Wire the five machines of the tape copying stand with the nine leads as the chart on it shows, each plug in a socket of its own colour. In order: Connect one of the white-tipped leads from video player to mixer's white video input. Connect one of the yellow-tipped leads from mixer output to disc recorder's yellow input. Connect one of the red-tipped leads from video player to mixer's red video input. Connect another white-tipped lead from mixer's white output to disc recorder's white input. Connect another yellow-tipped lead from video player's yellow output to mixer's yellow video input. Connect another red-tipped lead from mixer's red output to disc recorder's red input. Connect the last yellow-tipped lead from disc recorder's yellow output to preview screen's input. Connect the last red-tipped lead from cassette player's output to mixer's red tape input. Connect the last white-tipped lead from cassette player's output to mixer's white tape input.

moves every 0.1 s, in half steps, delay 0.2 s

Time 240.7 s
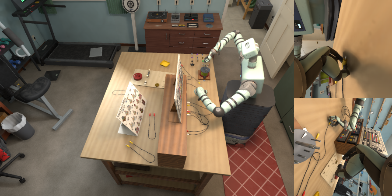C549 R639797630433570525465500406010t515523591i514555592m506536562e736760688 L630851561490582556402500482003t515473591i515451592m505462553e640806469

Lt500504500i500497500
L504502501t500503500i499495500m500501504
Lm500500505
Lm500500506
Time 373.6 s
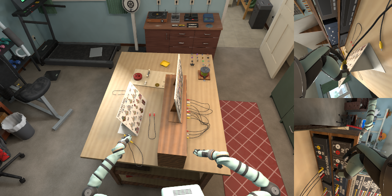C549 R574797381499571570400500499010t515524591i514556592m505537562e654776308 L441797416461553575411500454002t515472590i516452592m506462553e400774311

L504412490531512512500t501497498i501504498
L504412490532510513500t500496498i501505498
L503412489532510513500i500504498
L503412489534510512500t500495498i500505497
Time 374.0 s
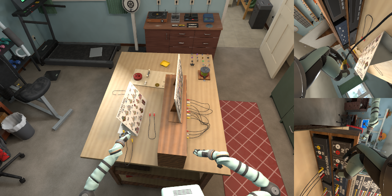C549 R574797381499571570400500499010t515524591i514556592m505537562e654776308 L442777415465531589407500463003t515472590i516452592m506462553e398769306

L503412489532510510500t501494497i501506496
L504412490532510510500t501493497i502507496
L503412492531508509500t501492496
L502410490527506507500t501491496i502509495
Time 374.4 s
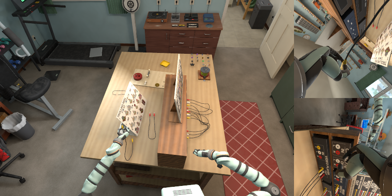C549 R574797381499571570400500499010t515524591i514556592m505537562e654776308 L443757413471505595404500471003t515472590i515452591m506462553e397766302

L503410492524506507500
L503412492521506504500i500508496
L501414493517504503500i499509495
L501418493514502503500
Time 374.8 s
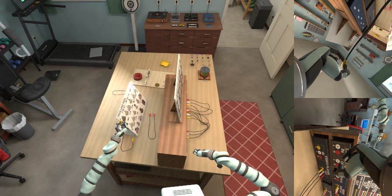C549 R574797381499571570400500499010t515524591i514556592m505537562e654776308 L444737412476484596403499476002t515472590i518452591m506462553e398762302

L503426494511502503500t500494498i500506497
L501436496507502501500t500495498i501505497e513472510
L500442497t500496498i501504498e513474510
L500446497
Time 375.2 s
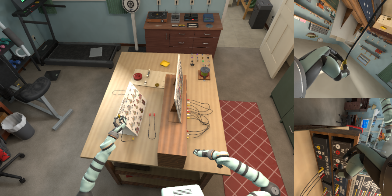C549 R574797381499571570400500499010t515524591i514556592m505537562e654776308 L444720411478475594403500478003t515472590i515452592m506462553e400757303

L500448497
L500446497i500503498
L501446496
L501448496
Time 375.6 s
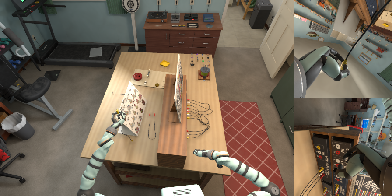C549 R574797381499571570400500499010t515524591i514556592m505537562e654776308 L444709411479474594402500478003t515472590i516452592m506462553e403752305

L501456496
L500468497
L500480497
hold
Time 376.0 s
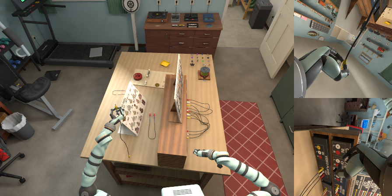C549 R574797381499571570400500499010t515524591i514556592m505537562e654776308 L444699411479474594402500478003t515472590i515452591m506462553e406749309

hold
hold
hold
hold
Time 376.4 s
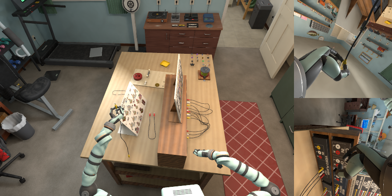C549 R574797381499571570400500499010t515524591i514556592m505537562e654776308 L444698411479474594402500478003t515472590i515452591m506462553e406749310

hold
hold
B500499501
B498495503
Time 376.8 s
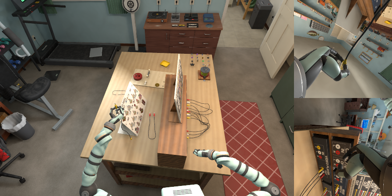C549 R574797381499571570400500499010t515524591i514556592m505537562e654776308 L444698411479474594402500478003t515472590i515452591m506462553e406749310

B496490507
B495485511
B494480514
B492475517
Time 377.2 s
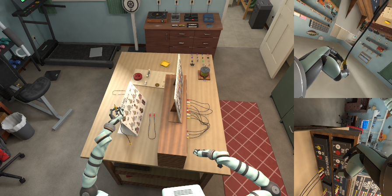C549 R574797381498571570400500497010t515524591i514556592m505537562e656776309 L444698409477474594403500476003t515472590i515452591m506462553e408749308

B490470520
B489465524
B488461527
B487457529
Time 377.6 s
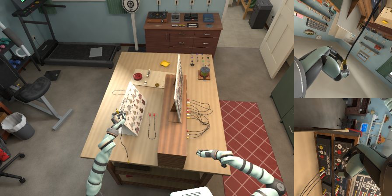C549 R579797380494571570400500491010t515524591i514556592m505537562e664776312 L447698400472474592404500471003t515472590i515452591m506462553e416749299

B485453532
B484449535
B484446537
B483443539
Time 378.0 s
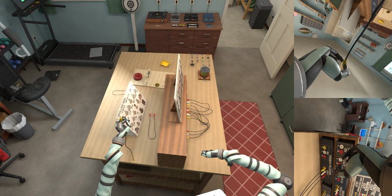C549 R587797379488571569402500482010t515524591i514556592m505537562e677776319 L454698386463474589408500462003t515472590i515452591m506462553e432749283

B482440540
B481437542
B481436544
B481434546
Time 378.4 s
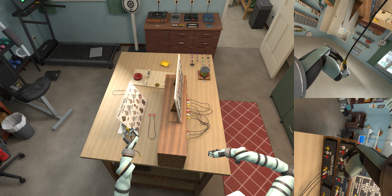C549 R598797378479571567405500470010t515524591i514556592m505537562e694776330 L464698370453474584413500451003t515472590i515452591m506462553e454749265

B480432546
Li501505498 B479429548
Lt500497499i501504498 B479430547
B479431547
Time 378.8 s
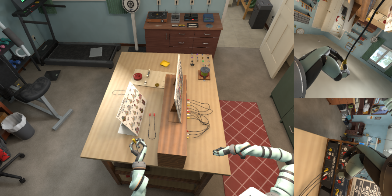C549 R605798381471572563410501457010t515524591i514556592m505537562e712775344 L473700354440476577421501439003t515472590i515452591m506462553e483748247

L516502502 B480431547
R497504508 B481431547
L498510510 B481433546
B481434545
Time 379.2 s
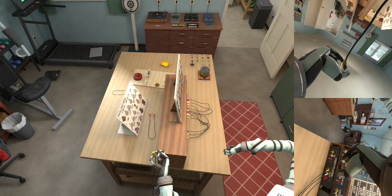C549 R622796382461571559417500444010t515524591i514556592m505537562e730774361 L497697335430474567431500428003t515472590i516452591m506462553e517748232

B479433544
R521500496 B479436542
B481439541
B483442540
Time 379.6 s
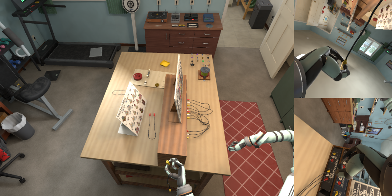C549 R631796387453571552426501433010t515524591i514556592m505537562e743774382 L514697324422474557441500419003t515472590i516452591m506462553e549748223

B484446538
B485449536
B486453533
B487457530
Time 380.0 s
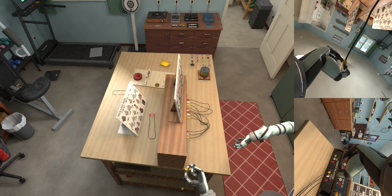C549 R640797393447571546435500424010t515524591i514556592m505537562e751774401 L531698316415474547452500412003t515472590i516452591m506462553e580748220

B488460527
B489464524
B488468522
B490473519
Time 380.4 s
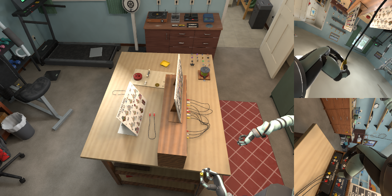C549 R648796397443571541442500419010t515524591i514556592m505537562e756774416 L547696311412474539460500408003t515472590i516452591m506462553e602748219

R485504493 L479514490 B493479515
R489504494 L483508491 B496484511
B498489507
L503500497 B499494504
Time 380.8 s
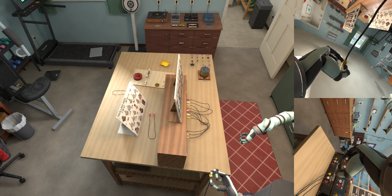C549 R650797400441571538446500416010t515524591i514556592m505537562e755777426 L554697308410474534465500406003t515472590i516452591m506462553e616749220

B499497501
B499493499
B499485497
B497477496
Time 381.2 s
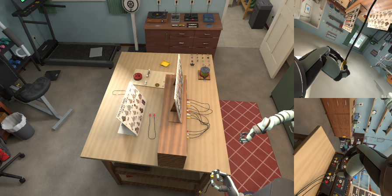C549 R651796401440571537447500415010t515524591i514556592m505537562e756776429 L556697308409474533466500406003t515472590i516452591m506462553e620749221

B496468494
B495460492
B493453491
B492447491
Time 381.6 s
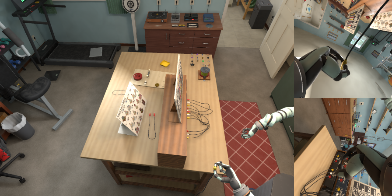C549 R660796412441571539446500416010t515524591i514556592m505537562e764776437 L563697320410474535464500407003t515472590i516452591m506462553e625749231

B492442490
B492439489
B491435488
L506500503 B491433487
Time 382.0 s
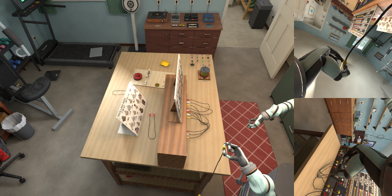C549 R680796432442571540443500418010t515524591i514556592m505537562e783776453 L580697343411474537461500408003t515472590i516452591m506462553e638749251

B491433487
B490433488
B491435488
B492438489
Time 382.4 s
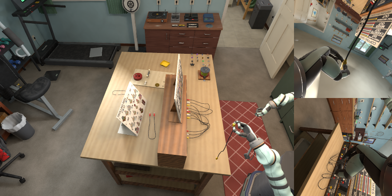C549 R705797458444571542440500420010t515524591i514556592m505537562e808776474 L602697373412474541458500409003t515472590i516452591m506462553e656749278

B492442489
B492448490
B493454492
B495460493
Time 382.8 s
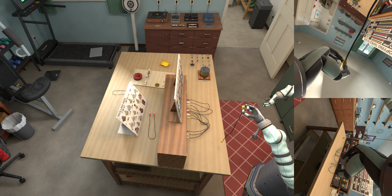C549 R729797480445571544437500422010t515524591i514556592m505537562e833776493 L623697399414474544455499411003t515472590i516452591m506462553e674749302

B496468494
B497476495
B498485497
hold
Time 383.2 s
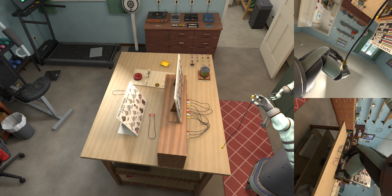C549 R746796493446571545436499423010t515524591i514556592m505537562e846778505 L639696414415473545453499412003t515472590i516452591m506462553e685750317

hold
L497500494
hold
L491504506
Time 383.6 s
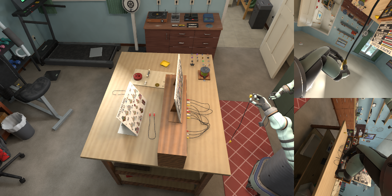C549 R746796494446571546435500424010t515524591i514556592m505537562e849778508 L638697415415474545453500412003t515472590i516452591m506462553e688750321

hold
L493504499500500500500
hold
hold
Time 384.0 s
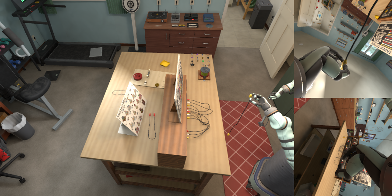C549 R746796494446571546435500424010t515524591i514556592m505537562e849778508 L638697416415474546453500412003t515472590i516452591m506462553e688750321

hold
hold
hold
hold
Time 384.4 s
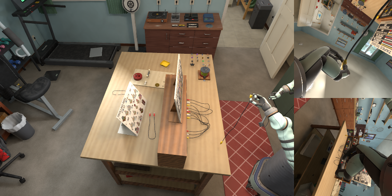C549 R746796494446571546435500424010t515524591i514556592m505537562e849778508 L638697415415474545453500412003t515472590i516452591m506462553e688750321

R494502497
B502499500
B509498501
B519495501
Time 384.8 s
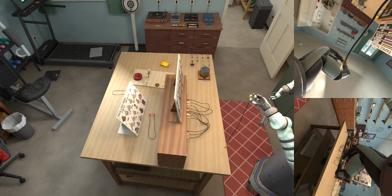C549 R746796494446571546435500424010t515524591i514556592m505537562e849778508 L638697415415474545453500412003t515472590i516452591m506462553e688750321

B530491502
B541489503
B549487503
B555486503
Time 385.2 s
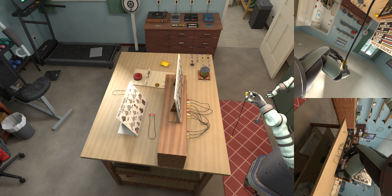C549 R740796502446571546436500423010t515524591i514556592m505537562e843778515 L632697422415474545454500411003t515472590i516452591m506462553e683750328

B559486504
B558485504
B556485503
L514496494 B552485503
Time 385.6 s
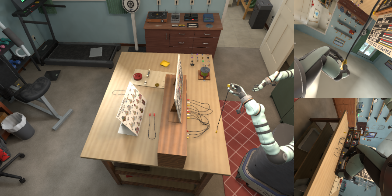C549 R721797522446571545437500423010t515524591i514556592m505537562e831777534 L614698442414475544454500411003t515472590i516452591m506462553e670749346

B546487503
B537490502
B527493502
B517495501
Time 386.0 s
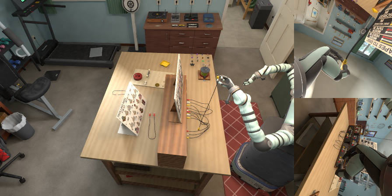C549 R708797541445571544437500422010t515524591i514556592m505537562e817776554 L602697460414474543455500411003t515472590i516452591m506462553e657749364

hold
hold
hold
hold
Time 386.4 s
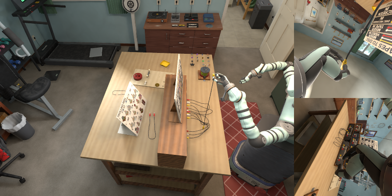C549 R704796545445571544437500422010t515524591i514556592m505537562e812776561 L598697464414474543455500411003t515472590i516452591m506462553e652749370

hold
hold
hold
hold
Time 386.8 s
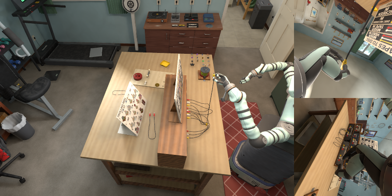C549 R704797545445571544437500422010t515524591i514556592m505537562e811777561 L598697464414474543455500411003t515472590i516452591m506462553e652749370

hold
hold
hold
hold
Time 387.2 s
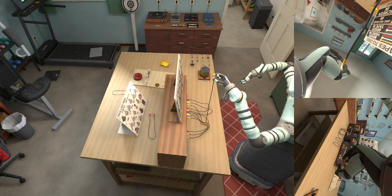C549 R704796545445571544437500422010t515524591i514556592m505537562e811776561 L599697463414474543455500411003t515472590i516452591m506462553e652749370

hold
hold
hold
R493506496500504500500 L507502504
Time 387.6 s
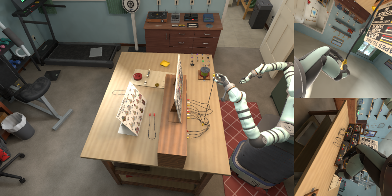C549 R704796545445571544437500422010t515524591i514556592m505537562e811776561 L598697464414474543455500411003t515472590i516452591m506462553e652749370

R479514493499510499500 L511502511
R461522488497516497500 L515502521
R444530482497522497500 L521502533
R434534478497528497500 L526502541
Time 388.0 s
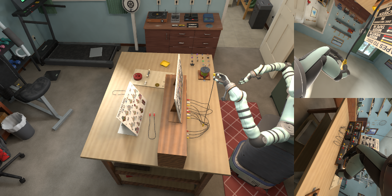C549 R701798544448572546433500425010t515524591i514556592m505537562e808778562 L600697465414474543455500410003t515472590i516452591m506462553e652749371

R431536475497530497500 L531502543
R442530478496526499500 L532502544
R459520484497518500500 L533502546
R479512493500510500500 L533502546
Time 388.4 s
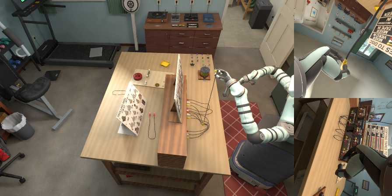C549 R686806540461575553420500440010t515524591i514556592m505537562e788786563 L605697475413474543455500410003t515472590i516452591m506462553e651748376

R494508497 L533502546
L532502547
L532502547
R501500499 L532502547
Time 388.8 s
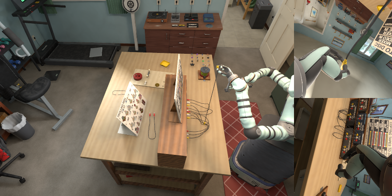C549 R682808539465575555416500446010t515524591i514556592m505537562e779789562 L611697485414474543455500410003t515472590i516452591m506462553e649747384

L532504547
L531504546
L531502546e505486545
L532502544e505490545
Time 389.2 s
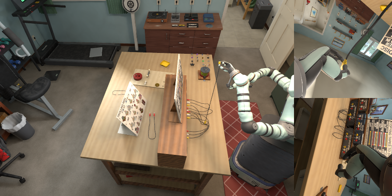C549 R682808539464575555416500446010t515524591i514556592m505537562e779789562 L617698496414474543455500410003t515472590i516452591m506462553e648746393

L532502544e505494551
L531502546
L531504546
L531504546
